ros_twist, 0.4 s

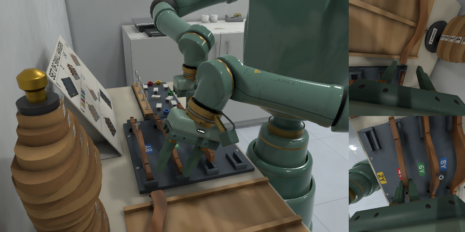R 397 -4 102, 0 0 -100, 98 -18 0, 11. L 558 193 114, 42 -7 -90, 89 -16 43, 52. Base. Camera 759 594 487, -39 -78 -49, -89 45 0

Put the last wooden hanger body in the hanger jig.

right_twist: {linear: {x: -0.001, y: 0.001, z: -0.014}, angular: {x: 0.00, y: 0.00, z: 0.00}}
right_gripper: {position: 0.000}
left_twist: {linear: {x: 0.067, y: -0.025, z: -0.050}, angular: {x: 0.17, y: 0.89, z: 0.00}}
left_gripper: {position: 0.052}
cmd_vel: {linear: {x: 0.000, y: 0.000}, angular: {z: 0.000}}
